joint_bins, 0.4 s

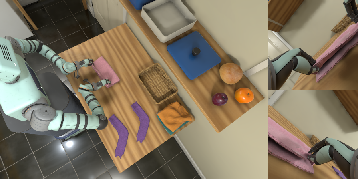R joints 55 41 -89 115 19 -114 151, 470 -111 31, 53 0 -85, 83 -18 52, 1, tips 14 35 103, 19 48 106, 3 48 105. L joints 24 33 -61 117 -15 -88 108, 446 93 32, 59 -1 -81, -81 -3 -59, 0, tips 13 -31 105, 19 -43 106, 3 -41 105. Torso joints 256. Base. Camera 327 -541 1221, 23 22 -95, 84 -54 8

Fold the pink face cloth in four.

131 132 136 134 152 134 115 56 126 104 136 129 145 134 128 139 131 128 127 137 136 158 119 113 31 126 152 137 130 108 135 127 114 131 128 128 128 128
